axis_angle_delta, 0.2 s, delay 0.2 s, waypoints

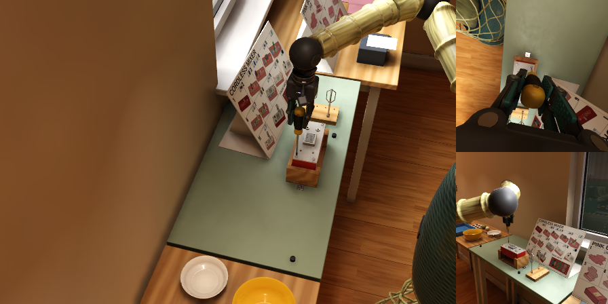R 608 -219 281, 0 2 -100, 100 4 0, 31. Base. Camera 286 888 1393, 31 -60 -74, -91 -42 -4

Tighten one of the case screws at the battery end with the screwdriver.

position: 0.1 0.1 0.0; rotation: 0.01 0.00 1.00 47.8; gripper: 2.2
base: 0.0 0.0 0.0
